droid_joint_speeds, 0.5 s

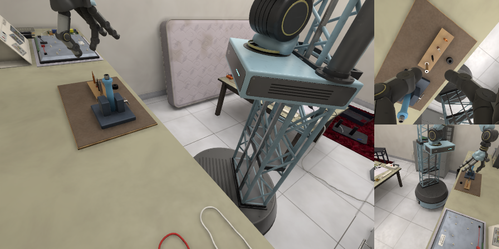R joints -24 30 -22 107 8 48 110, 673 51 1003, -4 -9 -100, -35 -93 10, 39, tips 0 -38 176, 30 119 162, 0 24 178, -30 119 162. Torso joints 516. Camera 323 682 1209, -3 -79 -61, -99 -5 10

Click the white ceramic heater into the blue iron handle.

[0.07, 0.17, 0.02, 0.01, 0.09, -0.17, 0.01, 0.84, 0.000, 0.010, 0.000, 0.000, 0.002, 0.000, 0.000, -0.001, 0.002, 0.000, 0.002, 0.000, 0.000]
